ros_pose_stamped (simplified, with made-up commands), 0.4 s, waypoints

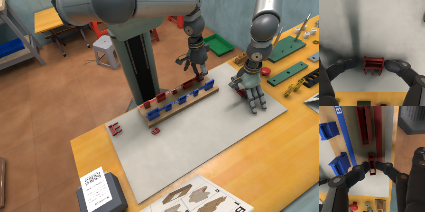R 386 135 66, 13 8 -99, -99 2 -13, 4, tips 0 -11 144, 23 84 143, 0 11 146, -23 87 141. L 548 246 11, 0 0 -100, -100 7 0, 44, tips 0 32 129, 23 -100 131, 0 -30 130, -23 -103 129. Base. Camera 841 -244 646, -56 20 -80, 48 87 -12
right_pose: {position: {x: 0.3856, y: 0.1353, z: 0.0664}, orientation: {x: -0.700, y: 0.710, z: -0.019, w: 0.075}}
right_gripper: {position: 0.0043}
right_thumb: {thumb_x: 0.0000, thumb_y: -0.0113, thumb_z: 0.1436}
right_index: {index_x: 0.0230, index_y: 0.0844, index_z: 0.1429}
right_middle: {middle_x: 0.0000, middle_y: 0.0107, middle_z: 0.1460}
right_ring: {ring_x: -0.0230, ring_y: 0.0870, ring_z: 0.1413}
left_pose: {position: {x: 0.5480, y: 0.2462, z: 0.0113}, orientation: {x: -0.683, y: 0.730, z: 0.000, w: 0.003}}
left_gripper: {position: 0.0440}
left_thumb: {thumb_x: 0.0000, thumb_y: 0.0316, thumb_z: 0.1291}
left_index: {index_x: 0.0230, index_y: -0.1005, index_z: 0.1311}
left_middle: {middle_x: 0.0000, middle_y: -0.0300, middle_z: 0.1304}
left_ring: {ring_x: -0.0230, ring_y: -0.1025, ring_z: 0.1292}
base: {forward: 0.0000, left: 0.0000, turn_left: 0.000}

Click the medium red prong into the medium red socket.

right_pose: {position: {x: 0.3873, y: 0.1354, z: 0.0606}, orientation: {x: -0.701, y: 0.711, z: -0.008, w: 0.042}}
right_gripper: {position: 0.0000}
right_thumb: {thumb_x: 0.0000, thumb_y: 0.0168, thumb_z: 0.1261}
right_index: {index_x: 0.0230, index_y: 0.0892, index_z: 0.1392}
right_middle: {middle_x: 0.0000, middle_y: -0.0323, middle_z: 0.1134}
right_ring: {ring_x: -0.0230, ring_y: 0.0869, ring_z: 0.1413}
left_pose: {position: {x: 0.5481, y: 0.2462, z: 0.0096}, orientation: {x: -0.683, y: 0.730, z: 0.000, w: 0.003}}
left_gripper: {position: 0.0444}
left_thumb: {thumb_x: 0.0000, thumb_y: 0.0323, thumb_z: 0.1284}
left_index: {index_x: 0.0230, index_y: -0.1033, index_z: 0.1284}
left_middle: {middle_x: 0.0000, middle_y: -0.0296, middle_z: 0.1303}
left_ring: {ring_x: -0.0230, ring_y: -0.1024, ring_z: 0.1295}
